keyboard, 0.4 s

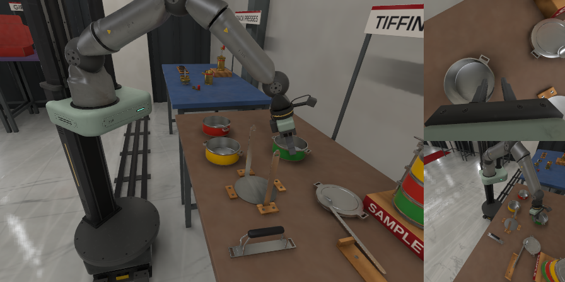R 279 371 638, 38 92 -7, -17 0 -98, 30. Base. Camera 428, 2 48 87, 100 -4 0

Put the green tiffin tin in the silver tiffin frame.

> d6 f14 s1
